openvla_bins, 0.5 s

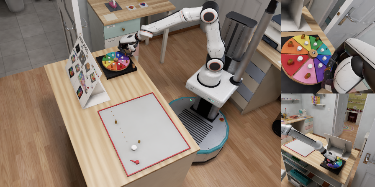R -110 -291 1826, -10 63 77, -86 -45 25, 0, tips 24 51 154, 26 78 156, 9 64 88, -14 61 80, -31 59 72. Base. Camera 1267, 5 -66 -75

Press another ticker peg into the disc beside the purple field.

127 127 140 128 128 128 0 128 128 128 128 128 128 128 128 128 128 128 128 128 128 128 128 128 128
